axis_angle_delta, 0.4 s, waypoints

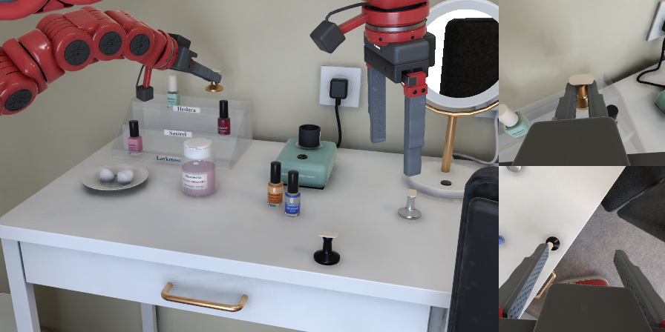R 752 -156 198, 15 4 -99, -26 -96 -8, 80. L 785 413 157, 82 33 -47, 37 -93 0, 12. Camera 280 -650 446, 45 81 -38, 87 -49 0

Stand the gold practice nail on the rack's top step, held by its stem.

right position: 0.0 0.0 0.0
left position: 0.1 3.0 -2.8; rotation: 0.98 0.21 0.03 0.3; gripper: 0.0
